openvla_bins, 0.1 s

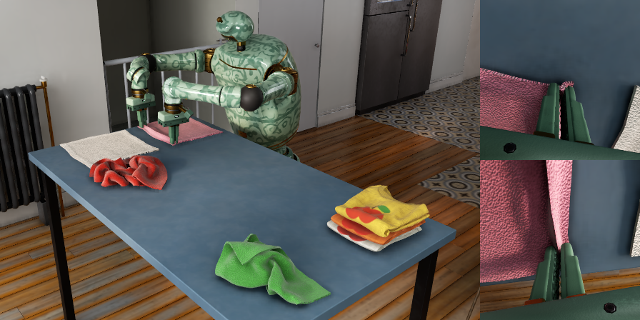R -403 -148 2194, 2 93 37, -72 27 -64, 4. L -254 -75 2028, -4 90 44, -81 22 -54, 4. Base. Camera 1553, 0 -92 -40

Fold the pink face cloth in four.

128 126 127 128 128 128 6 129 126 128 128 128 128 0 128 128 128
